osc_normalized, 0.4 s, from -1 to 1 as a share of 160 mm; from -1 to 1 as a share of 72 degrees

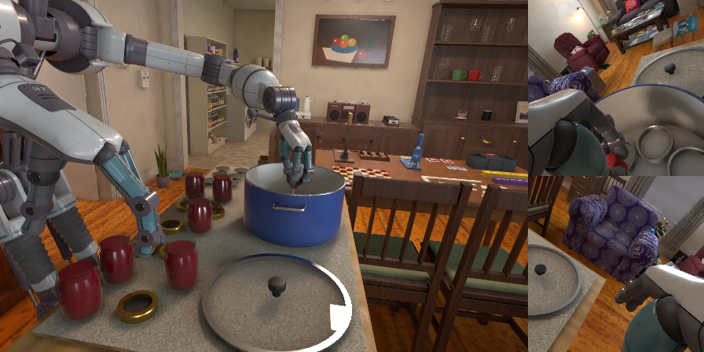R 601 -562 264, 0 0 -100, 100 0 0, 119, tips 21 -14 152, 34 130 154, 9 130 155. L 803 20 150, 4 -6 -100, -63 77 -7, 10, tips 22 -42 152, 34 -70 154, 9 -75 154. Base. Camera 838 -847 442, -13 94 -32, 99 15 4

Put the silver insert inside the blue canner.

[0.000, 0.000, 0.000, 0.000, 0.000, 0.000, -1.00, 0.000, 0.000, 0.000, 0.000, 0.000, 0.000, 0.000, 0.000, 0.000, 0.004, -0.010, -0.072, 0.000, 0.000, -0.007, 1.00, 0.000, 0.000, 0.000, 0.000, 0.000, 0.000, 0.000, 0.000, 0.000, 0.000, 0.000, 0.000]
